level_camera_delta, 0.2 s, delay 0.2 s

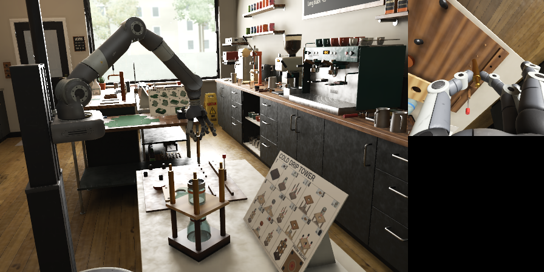R -52 451 1767, 4 100 4, 71 -5 70, 10, tips 0 -17 175, 30 103 173, 0 17 178, -30 98 175. Base. Camera 1427, -1 25 97, 100 4 0

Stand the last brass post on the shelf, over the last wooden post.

R502473404499500501490t500528485i500495502m500458475r500496501 B500500500
